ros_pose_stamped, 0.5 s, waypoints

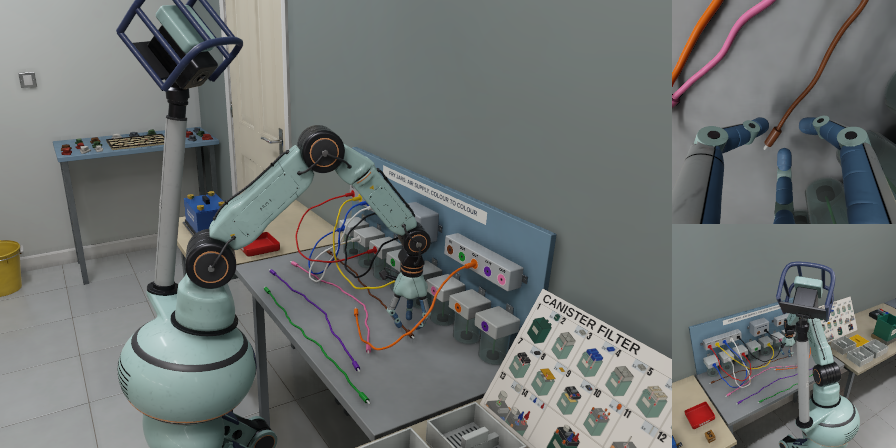R 460 -150 34, 0 1 -100, 99 -15 0, 40, tips 0 -28 146, 24 14 146, -23 14 147. Base. Camera -397 -1257 871, 46 81 -37, 87 -49 0
pose: {position: {x: 0.4603, y: -0.1502, z: 0.0344}, orientation: {x: -0.757, y: -0.653, z: -0.002, w: 0.005}}
gripper: {position: 0.0399}
thumb: {thumb_x: 0.0000, thumb_y: -0.0284, thumb_z: 0.1464}
index: {index_x: 0.0243, index_y: 0.0141, index_z: 0.1463}
middle: {middle_x: -0.0233, middle_y: 0.0141, middle_z: 0.1467}
base: {forward: 0.0000, left: 0.0000, turn_left: 0.000}

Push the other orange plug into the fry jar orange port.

pose: {position: {x: 0.4516, y: -0.1412, z: 0.1014}, orientation: {x: -0.757, y: -0.653, z: -0.002, w: 0.005}}
gripper: {position: 0.0403}
thumb: {thumb_x: 0.0000, thumb_y: -0.0286, thumb_z: 0.1465}
index: {index_x: 0.0245, index_y: 0.0141, index_z: 0.1462}
middle: {middle_x: -0.0237, middle_y: 0.0143, middle_z: 0.1468}
